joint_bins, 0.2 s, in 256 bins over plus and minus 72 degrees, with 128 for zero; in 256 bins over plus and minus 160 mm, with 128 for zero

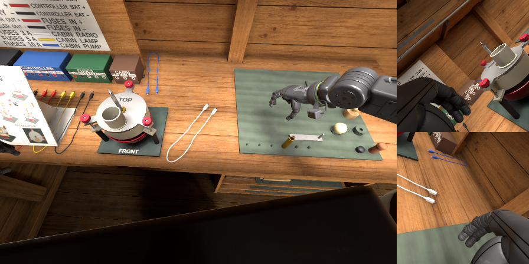R joints 81 92 -98 125 71 -39 15, 418 -329 992, 0 1 -100, 91 42 1, 56, tips 13 5 104, 20 74 105, 5 74 105, -8 34 56, -17 33 50. L joints 91 122 -110 117 146 -33 -78, 340 440 1032, 37 -21 -91, -78 45 -42, 32, tips 13 -17 105, 20 -62 105, 5 -61 105, -8 -34 56, -18 -33 50. Torso joints 792. Base. Camera 117 -10 1446, 49 -7 -87, -15 -99 0

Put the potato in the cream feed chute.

126 134 127 122 128 132 130 177 128 128 128 128 128 128 128 128 128 128 128 128 128 128 128 127 128 129 128 128 128 129 101 128 128 128 128 128 128 128 128 128 128 128 128 128 128 128 126 128 128 128
